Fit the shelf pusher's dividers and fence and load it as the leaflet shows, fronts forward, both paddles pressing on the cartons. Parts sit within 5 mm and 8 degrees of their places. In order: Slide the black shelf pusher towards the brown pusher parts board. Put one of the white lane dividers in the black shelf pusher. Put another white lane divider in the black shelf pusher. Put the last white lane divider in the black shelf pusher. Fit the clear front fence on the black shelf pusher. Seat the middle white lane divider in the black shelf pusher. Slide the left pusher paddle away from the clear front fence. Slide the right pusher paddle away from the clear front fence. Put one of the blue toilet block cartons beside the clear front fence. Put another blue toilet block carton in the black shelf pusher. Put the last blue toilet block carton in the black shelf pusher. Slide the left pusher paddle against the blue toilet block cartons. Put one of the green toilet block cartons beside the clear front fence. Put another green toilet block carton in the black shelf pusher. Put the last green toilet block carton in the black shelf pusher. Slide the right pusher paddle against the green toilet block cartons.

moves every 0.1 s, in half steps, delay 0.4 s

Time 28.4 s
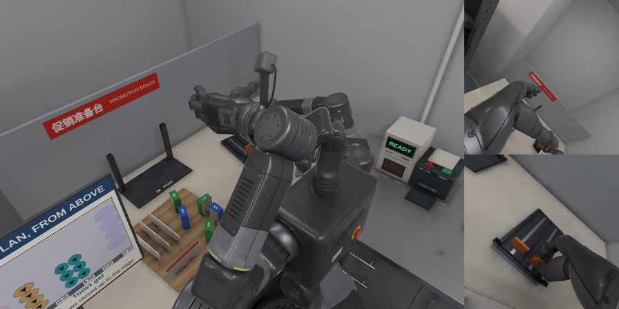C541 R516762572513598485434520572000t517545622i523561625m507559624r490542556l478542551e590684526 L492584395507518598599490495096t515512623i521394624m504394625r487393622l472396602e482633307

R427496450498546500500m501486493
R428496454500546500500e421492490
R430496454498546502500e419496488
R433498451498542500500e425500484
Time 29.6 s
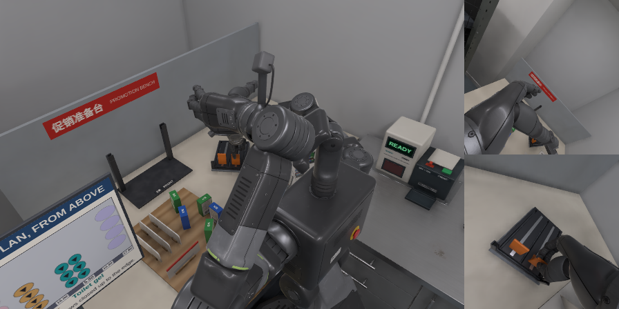C541 R486762546498598481509519598000t515547621i523562625m505561624r490543556l478542551e557681521 L492584396507518598599489495096t515512623i521394624m504394625r487393622l472396602e483633307

hold
hold
R495496484500500500500
R497496478
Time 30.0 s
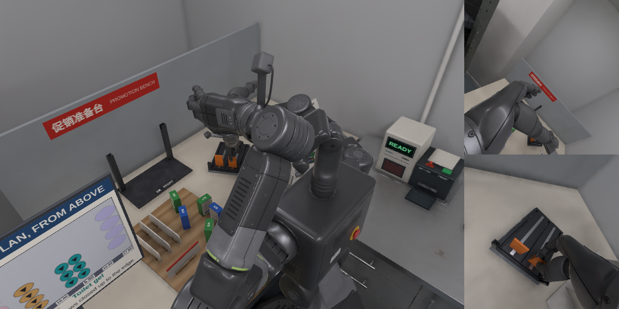C541 R484762544497598481513519597000t516547622i523562625m507561625r490543556l478542551e555682520 L492584395507518598599489495096t515512623i521394624m504394625r487393622l472396602e483633307

R494496464
R489498450
R483498433
R476498421t503528482i497478491m498480490
R472498415
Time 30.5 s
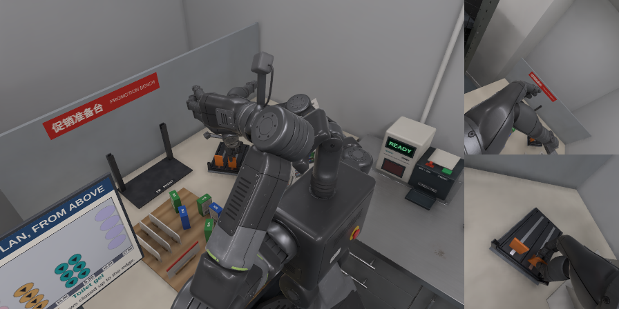C541 R484762543498598482514518597000t516547622i523563625m507561625r490543556l478542551e555681520 L491584396507518598599489495096t515512623i521394624m504394625r487393622l472396602e483633307

R472498423e469496486
R468498422m501482491e463494482
R468496428498500500500m501484492
R466498428496504502500
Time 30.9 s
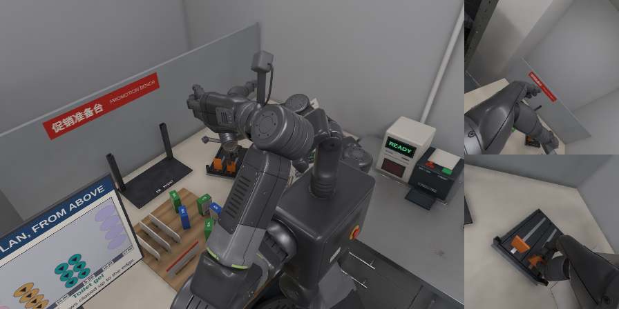C541 R481762533498598483514517597000t517548621i523564625m505561625r490543556l478542551e552681519 L492584396507518598599489495096t515512623i521394624m504394625r487393622l472396602e483633307

R466498428496508502500
R471498437496510500500
R471498441496506502500t500527483
R476498453496504502500
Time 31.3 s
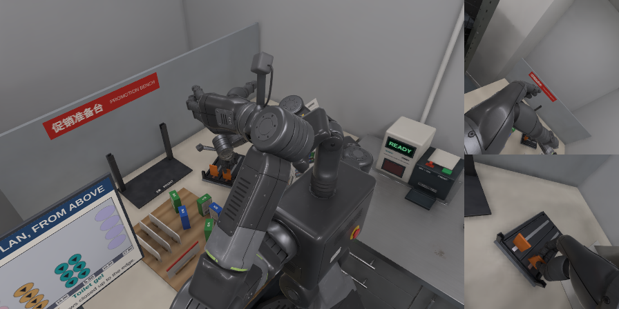C541 R476762521498598483515517597000t518548622i523564625m506560625r490543556l478542551e545681515 L492584395507518598599489495096t515512623i521394624m504394625r487393622l472396602e482633307

R482498465496504502500
R487498475
R491498480
hold
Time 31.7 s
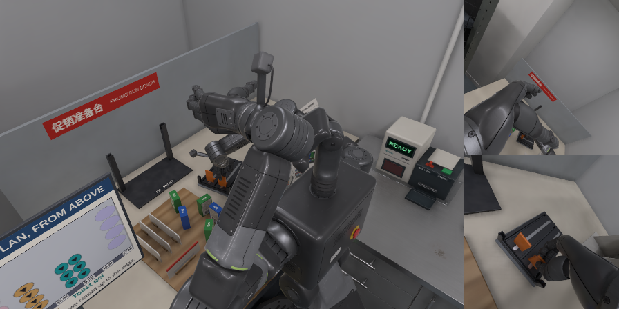C541 R471762511496598483522517596000t518548621i523565625m505560625r490543556l478542551e539682511 L492584395507518598599489495096t515512623i521394624m504394625r487393622l472396602e482633307

hold
Rt499528483
R497498490498498500500t499515492i499488496m500492496
R502496494500500500500t501500500i500499500m500499500
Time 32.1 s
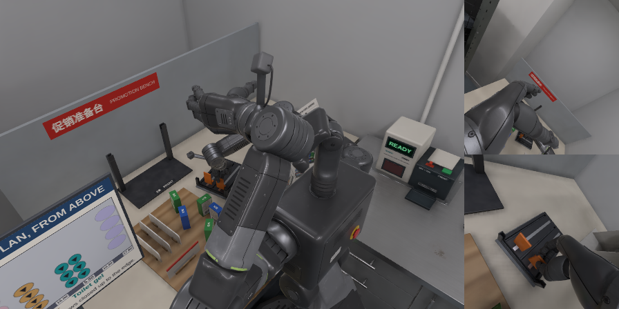C541 R470762509496598483524518595000t518548621i523565625m505560625r490543556l478542551e538682510 L492584395507518598599489495096t515512623i521394624m504394625r487393622l472396602e483633307

R502496496t500499500i500501500m500501500
R502498498t500499500i500501500m500502500
R502488498t499498500i500502500m500502500e502486500
R502470498t499498500i500502500m500502500
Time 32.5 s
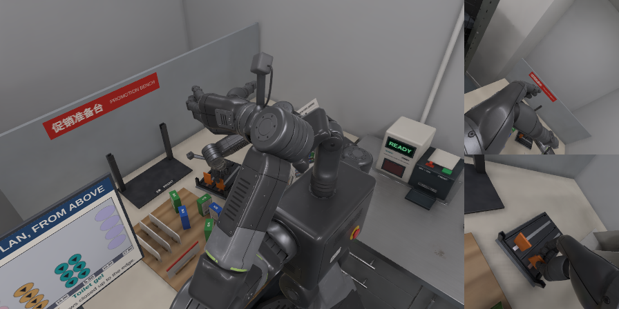C541 R470761509496598483524518595001t518547622i524566625m505560625r490543556l478542551e538682510 L491584395507518598599489495096t515512623i521394624m504394625r487393622l472396602e483633307

R498452502500488498500t499496500i500502500m500503500
R492448508504470494500i499502500
R489456513508450492500t500498500
R487472513511440489500t499492501i500500499m500499500r500499504l500499502
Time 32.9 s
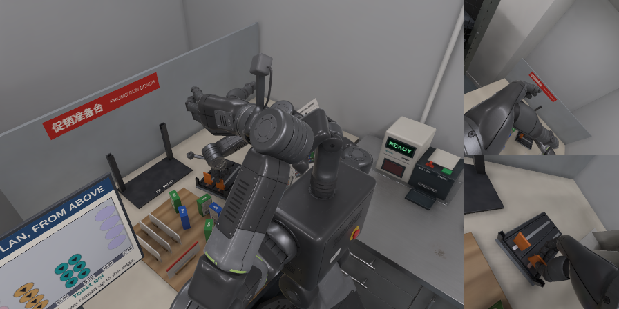C541 R470759508496598483524518595006t518545622i524569626m505564625r490543556l478542551e538680510 L491584394507518598599489495096t515512623i521394624m504394625r487393622l472396602e483633307

R487486513511436487500t498490502i501498500l501498505e504476498
R485492513513434487500t498490502i501497500m501499500r500497504l500499504
R487492513513432487500t498493501i500496500r500499505
R487492513515432487500i500496500r500499505l500500502
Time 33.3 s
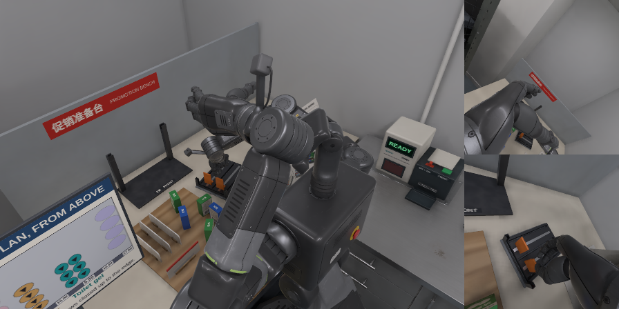C541 R468750510506599488495513599012t518541622i523571625m505566625r490542557l478541552e540675511 L491584394507518598599489495096t515512623i521394624m504394625r487393622l472396602e482633307

R487492513515434487500i500497500r500500504
R489494511517436487500t500499500e510486503
R491496513517436489500r500500502l500500502e514484505
R491496511518434491500r500500501e518488509
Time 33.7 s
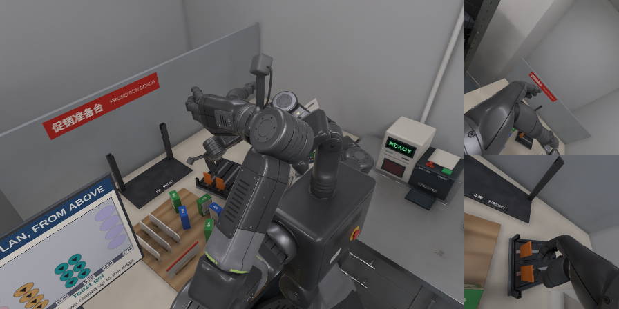C541 R466749513518598503451506587020t515530624i524567625m506565625r490540563l478540556e541671511 L491584394507518598599489495096t515512623i521394624m504394625r487393622l472396602e483633307

R491496513520434493500e523488511
R491496513520434495500
R493498512520434495500l501499501
R493496512518434499500
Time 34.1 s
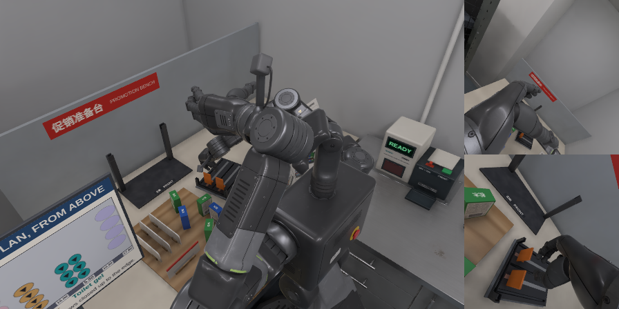C541 R463748516520595524418503557020t515529624i524565625m506565625r490540566l478540558e543669512 L491584394507518598599489495096t515512623i521394624m504394625r487393622l472396602e483633307

R495496514518434501500e539494518
R495498514516434503500e543506522
R495498514516436503500e541514522
R495500514514442505500e537512518
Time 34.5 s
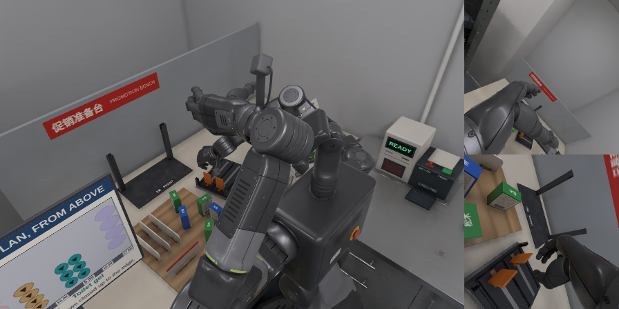C541 R461747518507589544401501513020t515529624i524565625m506565625r490540566l479539559e549668515 L491584394507518598599489495096t515512623i521394624m504394625r487393622l472396602e483633307

R495498514512450505500e529506513
R497498512508462504500e518502507
R498498508504476502500
hold
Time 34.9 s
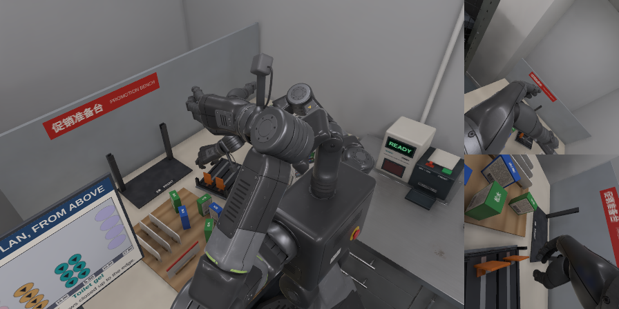C541 R458746521483583552405500469020t515529624i524565625m506565625r490540566l479539560e557669519 L492584395507518598599489495096t515512623i521394624m504394625r487393622l472396602e483633307

hold
hold
hold
hold
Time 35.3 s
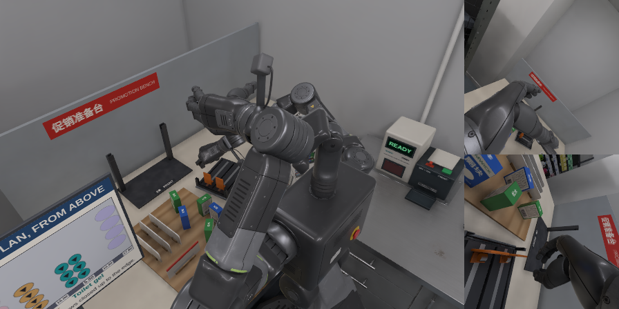C541 R457746523471581552413500451020t515529624i524565625m506565625r490540566l479539560e559668520 L492584395507518598599489495096t515512623i521394624m504394625r487393622l472396602e483633307

hold
R502500502
R502502502
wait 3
B497503503
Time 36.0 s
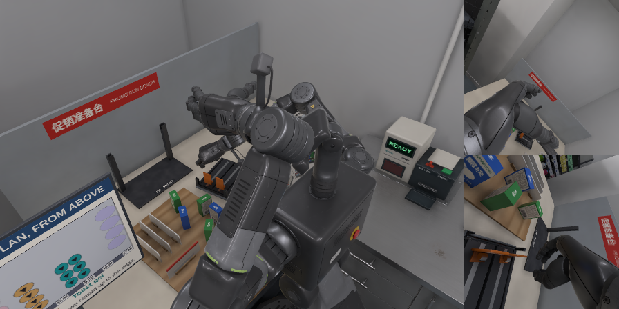C541 R458747523472581551412500452020t515529624i524565625m506565625r490540566l479539560e559669520 L492584395507518598599489495096t515512623i521394624m504394625r487393622l472396602e483633307

B489512513
B478523525
B470532535
B467535538
B469532535
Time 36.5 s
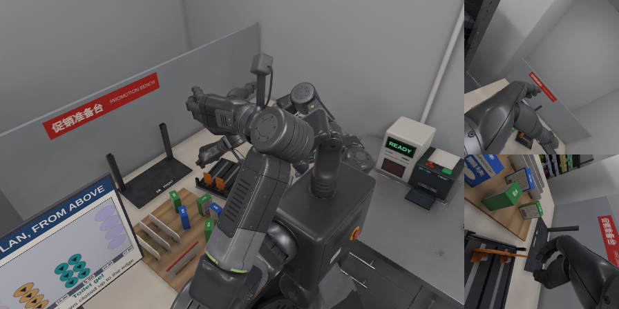C541 R457747522471581551413500451020t515529624i524565625m506565625r490540566l479539560e557669517 L492584394506518598599489496096t515512623i521394624m504394625r487393622l472396602e484633303

B478524525
B489513513
B498508509
B502515517
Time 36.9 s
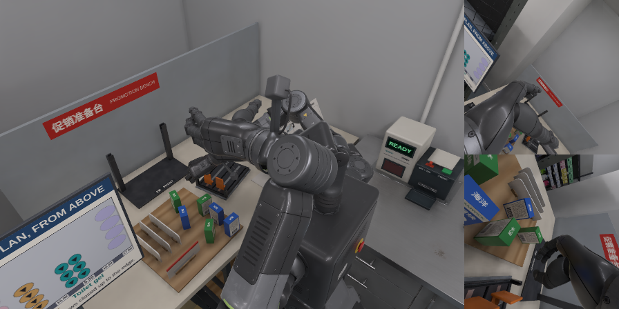C541 R445746491466581548418500442020t515529624i524565625m506565625r490540566l479539560e545669498 L493584367496517598599489506096t515512623i521394624m504394625r487393622l472396602e495634278

B504529531
R491494480502498500500 B503540541
B502547546
B502547546
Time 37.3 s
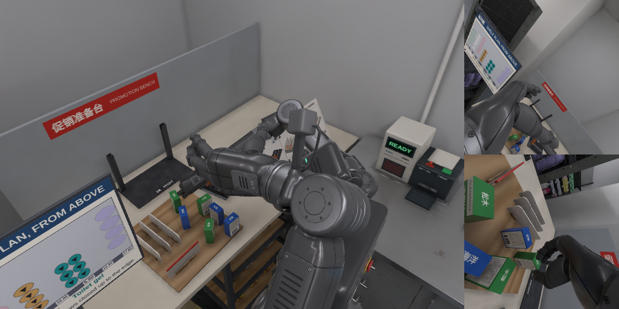C541 R440747481464581546421500439020t515529624i524565625m506564625r490540566l479539560e538669491 L494584360492519598599490511096t515512623i521394624m504394625r487393622l472396602e498632270

B502541541
B502529530
B501515516
hold
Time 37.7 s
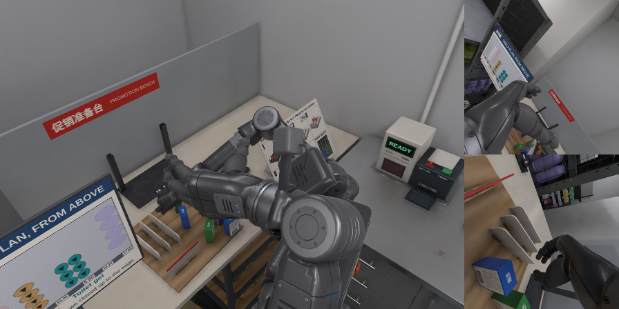C541 R416747451458581541430500429020t515529624i524565625m506565625r490540566l479539560e511669474 L483584336480518596597489523096t515512623i521394624m504394625r487393622l472396602e500634248

hold
hold
hold
hold
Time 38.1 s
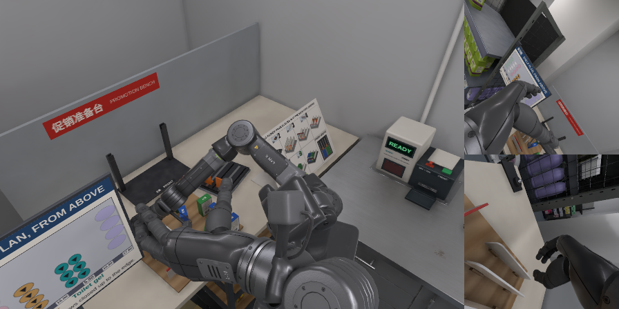C541 R404747433455581538435500424020t515529624i524565625m506565625r490540566l479539560e501669466 L481584324472518594595489530096t515512623i521394624m504394625r487393622l472396602e504632240

hold
hold
hold
hold
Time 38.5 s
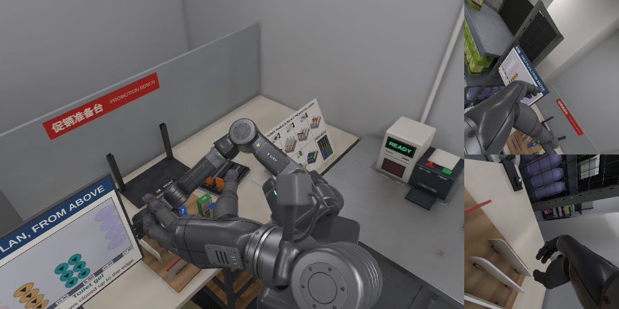C541 R405747434455581538435500424020t515529624i524565625m506565625r490540566l479539560e501669466 L481584326472518594595489530096t515512623i521394624m504394625r487393622l472396602e503633240

hold
R500502502
R496514500
R492528502
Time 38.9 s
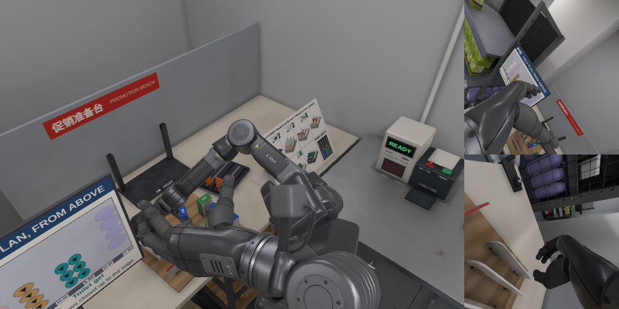C541 R405747433455581538435500424020t515529624i524565625m506565625r490540566l479539560e501669466 L481584325472518594595489530096t515512623i521394624m504394625r487393622l472396602e503633240

R490544505
R490554507
R490554509
R490546509
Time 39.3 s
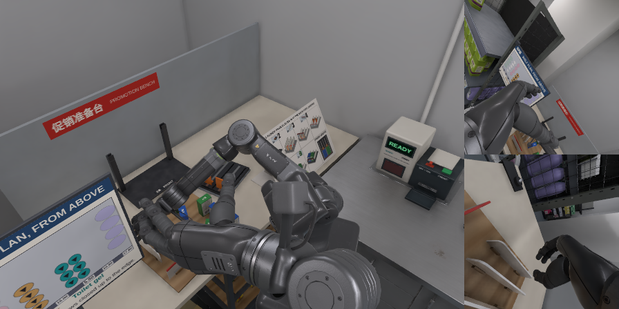C541 R404749434455581538435500424020t515529624i524565625m506565625r490540566l479539560e500671466 L481584325472518594595489530096t515512623i521394624m504394625r487393622l472396602e503633240

R492540506
R494540506500500500500
R494534506
R496524504
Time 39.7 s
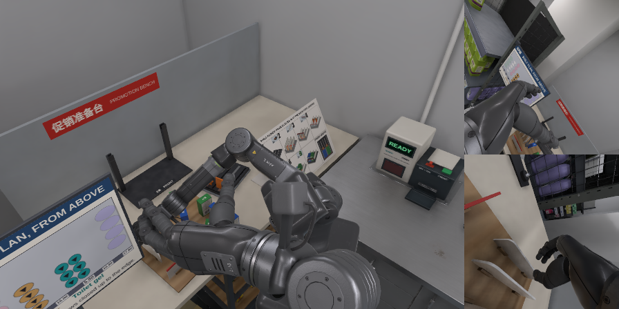C541 R402759435455581538435500424020t515529624i524565625m506565625r490540566l479539560e498680465 L481584325472518594595489530096t515512623i521394624m504394625r487393622l472396602e503633240

R498512504
hold
R500500502
Rt500502500i500497500m500498500
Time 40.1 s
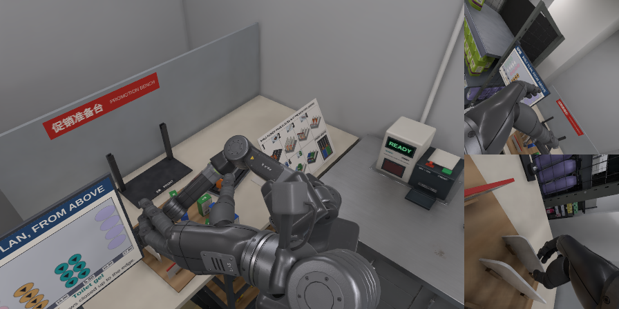C541 R401767436455581538435500424020t515529624i524565625m506565625r490540566l479539560e497686465 L481584325472518594595489530096t515512623i521394624m504394625r487393622l472396602e503633240

Rt500504500i500495500m500496500
Ri500495500m500496500
Rt500503500i500495500m500496500
Rt500503500i500495500m500496500
Rt500503500i500495500m500495500
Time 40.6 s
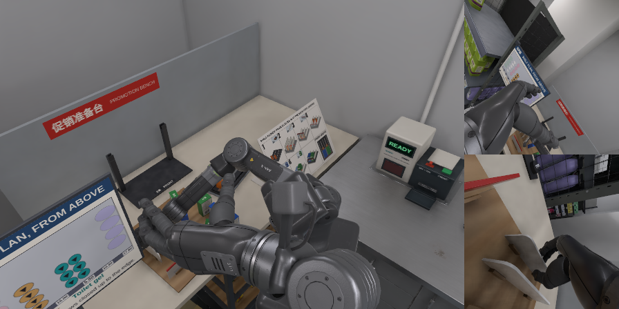C541 R401768436455581538435500424018t515530624i524563625m506564625r490540566l479539560e497687465 L481584325472518594595489530096t515512623i521394624m504394625r487393622l472396602e503633240

Rt500503500i500494500m500495500
Rt500503500i500494500m500495500
Rt500503500m500495500
Rt500501500i499498499m500500499
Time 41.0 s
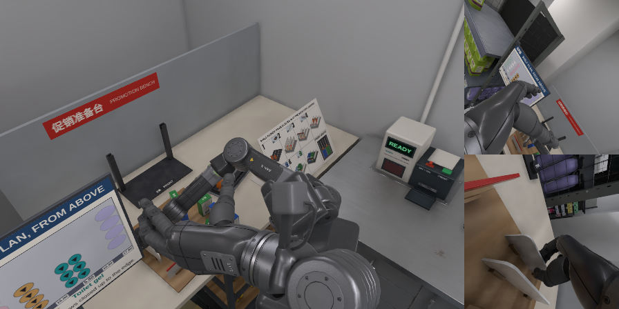C541 R401768436455581538435500424008t515534624i524557626m506558625r490540566l479539560e497687465 L481584325472518594595489530096t515512623i521394624m504394625r487393622l472396602e503633240

Rt500506498i499496498m500499499r500500499l500500499
Rt501510496i498495497m500498498r500500497l501500497
Rt501511496i498494497m499496498
Ri498492497r500500497l501501497
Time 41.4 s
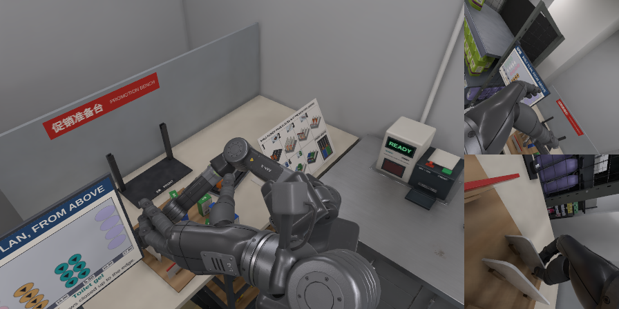C541 R401768436455581538435500424002t515536625i524553626m506552625r490540566l479539560e497687465 L481584325472518594595489530096t515512623i521394624m504394625r487393622l472396602e503633240

Rr500500497l501500497
Rl500500498
Rr500500497l500500498
hold
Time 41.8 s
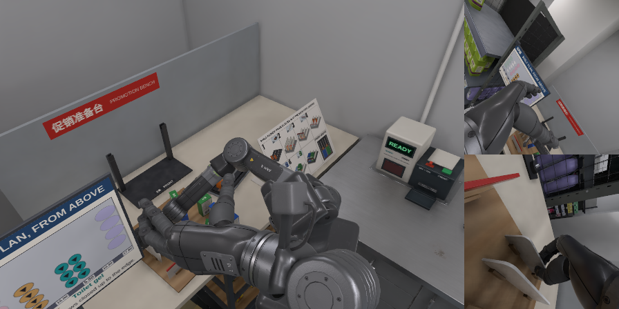C541 R401768436455581538435500424000t515538624i524553625m506553624r490540563l479539556e497687465 L481584325472518594595489530096t515512623i521394624m504394625r487393622l472396602e503633240

Rr500501497l500501498
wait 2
Rr500501498l500501499
R500496502
hold
Rr499502499l500501499
hold
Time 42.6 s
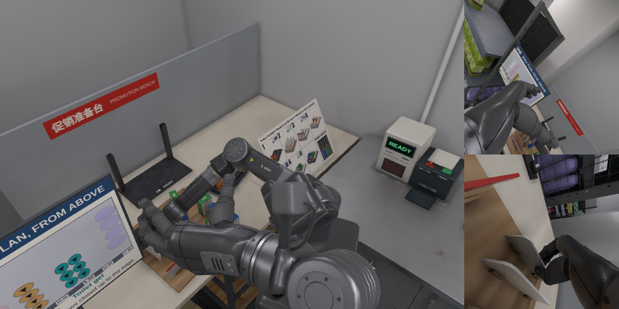C541 R401768436455581538435500424000t515538624i524553626m506553624r490541557l478541552e497687465 L481584325472518594595489530096t515512623i521394624m504394625r487393622l472396602e503633240

hold
R502484502
R502464502
R502438506500502500500
R507424510500504500500
R518420531500512500500e525430511
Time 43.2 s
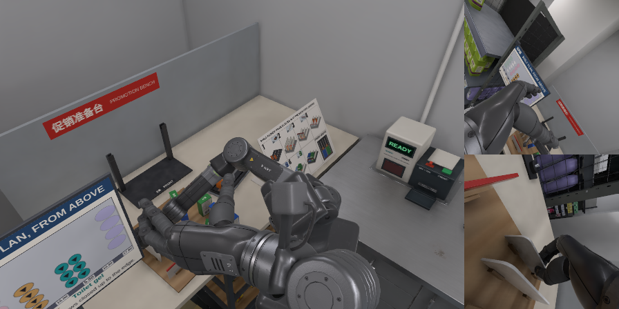C541 R400767436455581538435500424000t515538624i524553626m506553624r490543556l478542551e497686465 L481584325472518594595489530096t515512623i521394624m504394625r487393622l472396602e503633240

R531428552500522500500e543442524
R544448578500532500500e556472537
R553468593500536498500e562496543
R555480601500538498500e564502541
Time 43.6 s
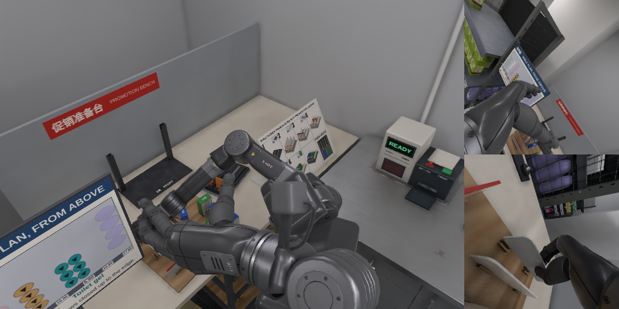C541 R401755438456581539433500425000t515538624i524552625m506553624r490543556l478542551e500674466 L481584325472518594595489530096t515512623i521394624m504394625r487393622l472396602e503633240

R555482601500540500500e562500535
R553484599500542500500e560504531
R553486599500542500500e562518531
R555490601500540500500
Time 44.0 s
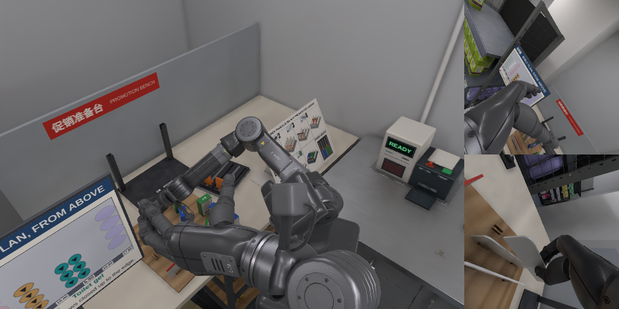C541 R411745454466581548419500442000t515538624i524552625m506553624r490543556l478542551e512671474 L481584325472518594595489530096t515512623i521394624m504394625r487393622l472396602e503633240

R555492603500540498500
R553494603500540498500
R553496603502542500500
R553500603502542500500e537504510
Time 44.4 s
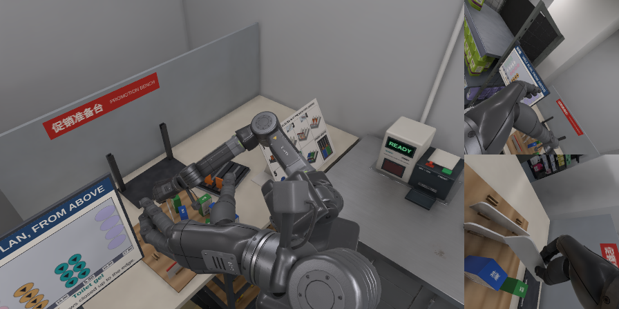C541 R423742475481581555405499468000t515538624i524552625m506553624r490543556l478542551e525673480 L481584325472518594595489530096t515512623i521394624m504394625r487393622l472396602e503633240

R553500603500540500500e528500507
R553502601500540500500t501509497m500495498
R555508603500540498500
R553508603502540498500
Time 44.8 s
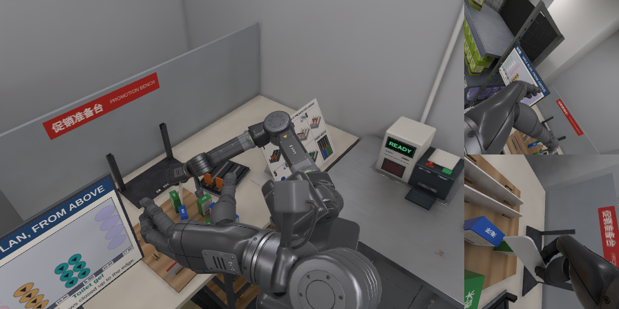C541 R435741496497581559400500496000t515538624i524552625m506553624r490543556l478542551e533675483 L481584325472518594595489530096t515512623i521394624m504394625r487393622l472396602e503633240

R551510599502540500500e504506502
R547510594500538500500
R542508582500532500500
R531508562502524500500
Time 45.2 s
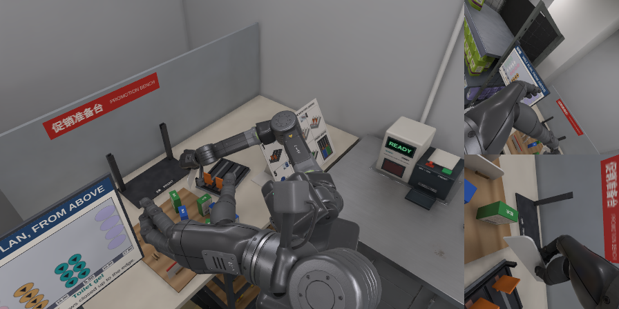C541 R447743517514581557403500524000t515538624i524552625m506553625r490543556l478542551e538677484 L481584325472518594595489530096t515512623i521394624m504394625r487393622l472396602e503633240

R522504541502516500500
R509500520500508500500
R502498506
hold
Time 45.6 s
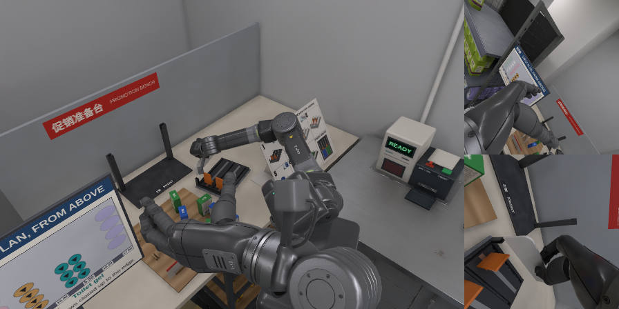C541 R457745535528581551412500547000t515538624i524552625m506553625r490543556l478542551e538678485 L481584326472518594595489530096t515512623i521394624m504394625r487393622l472396602e503633240

hold
hold
hold
R496498498
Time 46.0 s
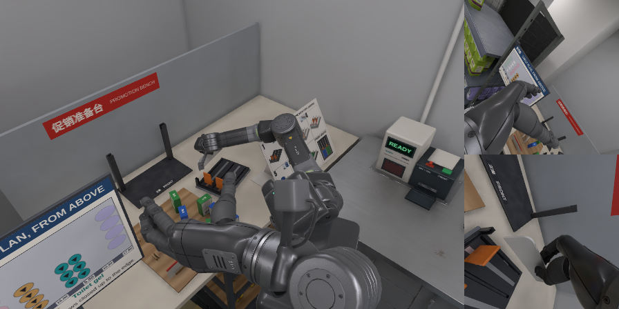C541 R460745539530581550415500552000t515538624i524552625m506553625r490543556l478542551e538679485 L481584325472518594595489530096t515512623i521394624m504394625r487393622l472396602e503633240

R496498496
hold
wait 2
R498504500502502504500
R496510500504502506500
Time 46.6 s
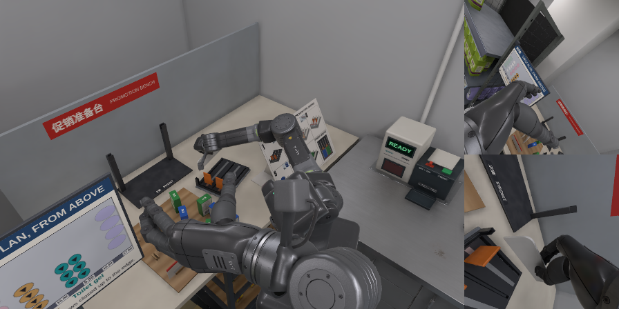C541 R459745539530581550415500552000t515538624i524552625m506553625r490543556l478542551e537679485 L481584326472518594595489530096t515512623i521394624m504394625r487393622l472396602e503633240

R496528498504502506500
R498544498504500506500
R498558500502500504500
R498560500
R498554500
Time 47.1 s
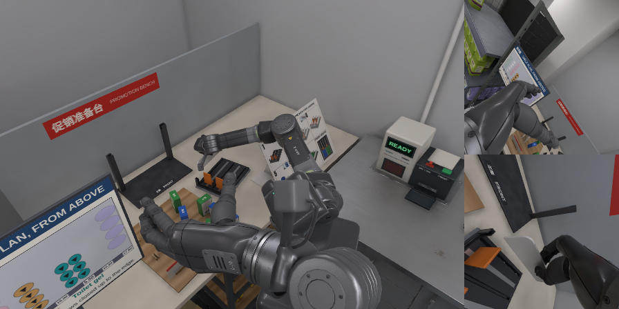C541 R459747539529581551415497553000t515538624i524552625m506553625r490543556l478542551e537680485 L481584325472518594595489530096t515512623i521394624m504394625r487393622l472396602e503633240

R500544498
R500530500
R498520500
R500512502498500500500i498494498m500494497
